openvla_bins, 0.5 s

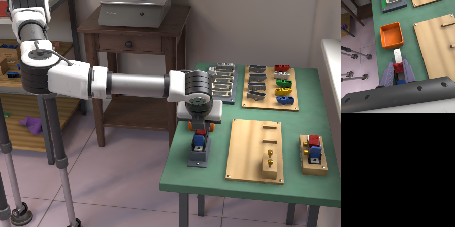R 84 32 1334, 10 41 91, 99 8 -14, 24. Base. Camera 760, -2 -87 -50

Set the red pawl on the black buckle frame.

128 128 128 128 128 128 89 128 128 128
